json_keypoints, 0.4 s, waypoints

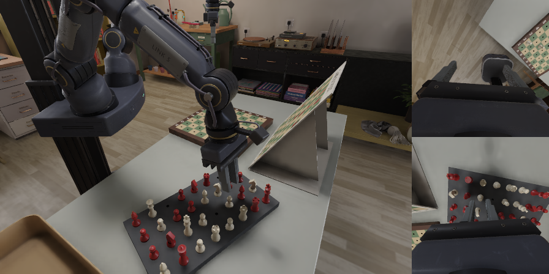R 535 -506 99, 14 -11 -98, -60 -80 0, 24. L 504 308 289, 0 0 -100, 0 -100 0, 110. Base. Camera 492 -877 468, -3 84 -55, 100 2 -2
{"right": {"points": [518.0, -493.5, 217.1, 547.7, -488.4, 98.9, 521.3, -523.9, 99.0]}, "left": {"points": [504.2, 308.1, 409.0, 504.0, 243.2, 289.0, 503.9, 373.2, 289.0]}, "base": [0.0, 0.0, 0.000]}

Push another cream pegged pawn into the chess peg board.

{"right": {"points": [518.4, -491.7, 160.7, 548.1, -486.7, 42.4, 521.7, -522.2, 42.6]}, "left": {"points": [504.1, 308.0, 409.0, 504.0, 242.9, 289.0, 504.0, 372.9, 289.0]}, "base": [0.1, 0.0, 0.000]}
